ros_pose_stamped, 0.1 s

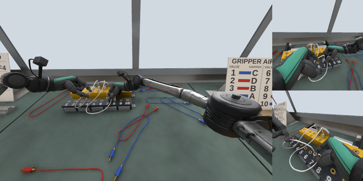R 639 133 65, -29 65 -71, 91 41 0, 2, tips 17 34 125, 16 57 126, 7 45 63, -10 43 56, -22 42 51. L 574 209 151, 1 -70 -72, -100 -1 -1, 14, tips 15 -26 124, 15 -67 126, 6 -43 74, -10 -40 66, -22 -39 59. Base. Camera 189 -4 429, 82 -4 -58, -4 -100 1
right_pose: {position: {x: 0.6388, y: 0.1330, z: 0.0648}, orientation: {x: -0.503, y: -0.774, z: -0.207, w: 0.323}}
right_gripper: {position: 0.0019}
right_thumb: {thumb_x: 0.0166, thumb_y: 0.0339, thumb_z: 0.1246}
right_index: {index_x: 0.0164, index_y: 0.0565, index_z: 0.1259}
right_middle: {middle_x: 0.0069, middle_y: 0.0450, middle_z: 0.0630}
right_ring: {ring_x: -0.0098, ring_y: 0.0427, ring_z: 0.0563}
right_little: {little_x: -0.0221, little_y: 0.0421, little_z: 0.0510}
left_pose: {position: {x: 0.5735, y: 0.2087, z: 0.1511}, orientation: {x: 0.656, y: -0.655, z: 0.269, w: 0.261}}
left_gripper: {position: 0.0141}
left_thumb: {thumb_x: 0.0154, thumb_y: -0.0261, thumb_z: 0.1242}
left_index: {index_x: 0.0150, index_y: -0.0674, index_z: 0.1257}
left_middle: {middle_x: 0.0060, middle_y: -0.0431, middle_z: 0.0737}
left_ring: {ring_x: -0.0095, ring_y: -0.0404, ring_z: 0.0661}
left_little: {little_x: -0.0217, little_y: -0.0392, little_z: 0.0591}
base: {forward: 0.0000, left: 0.0000, turn_left: 0.000}

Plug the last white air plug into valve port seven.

right_pose: {position: {x: 0.6379, y: 0.1330, z: 0.0623}, orientation: {x: -0.504, y: -0.775, z: -0.202, w: 0.323}}
right_gripper: {position: 0.0000}
right_thumb: {thumb_x: 0.0196, thumb_y: 0.0707, thumb_z: 0.1066}
right_index: {index_x: 0.0237, index_y: 0.0206, index_z: 0.1051}
right_middle: {middle_x: 0.0068, middle_y: 0.0450, middle_z: 0.0629}
right_ring: {ring_x: -0.0099, ring_y: 0.0428, ring_z: 0.0562}
right_little: {little_x: -0.0210, little_y: 0.0419, little_z: 0.0511}
left_pose: {position: {x: 0.5749, y: 0.2091, z: 0.1503}, orientation: {x: 0.656, y: -0.654, z: 0.269, w: 0.262}}
left_gripper: {position: 0.0144}
left_thumb: {thumb_x: 0.0156, thumb_y: -0.0255, thumb_z: 0.1243}
left_index: {index_x: 0.0148, index_y: -0.0669, index_z: 0.1256}
left_middle: {middle_x: 0.0058, middle_y: -0.0434, middle_z: 0.0736}
left_ring: {ring_x: -0.0096, ring_y: -0.0399, ring_z: 0.0656}
left_little: {little_x: -0.0215, little_y: -0.0392, little_z: 0.0591}
base: {forward: -0.0001, left: 0.0000, turn_left: 0.000}
